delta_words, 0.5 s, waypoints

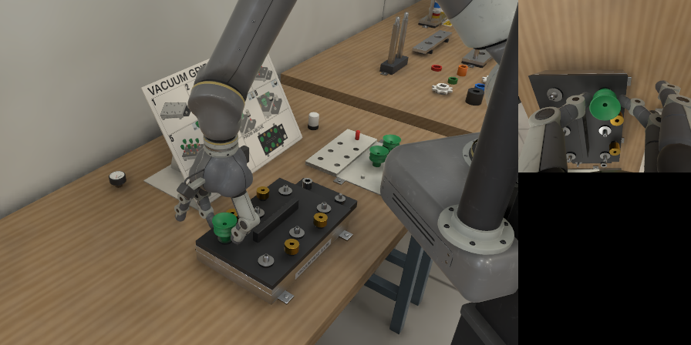R -64 622 732, 0 100 1, -75 -1 66, 43, tips 0 -33 175, 30 95 177, 0 33 177, -30 95 176. Base. Camera 1510, 0 56 83, 100 0 0

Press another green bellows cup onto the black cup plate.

R right 5 up 22 away 4 open 22t500489501i500528482m500511501r500528482 B500500500
